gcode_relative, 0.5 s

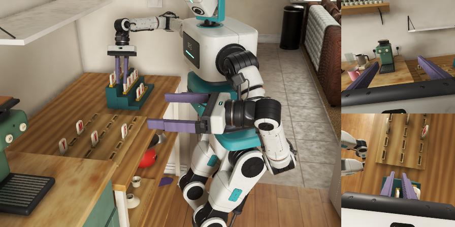R 385 -324 156, 15 34 -93, 90 -43 -1, 24. L 363 452 366, 85 -52 -7, -52 -85 5, 128. Base. Camera 529 1238 760, -21 -87 -45, -97 25 -3

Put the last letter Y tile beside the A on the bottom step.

T1 G91 G1 X79.2 Y91.5 Z-11.1 A1.0 B-0.4 C-0.4 S23.8
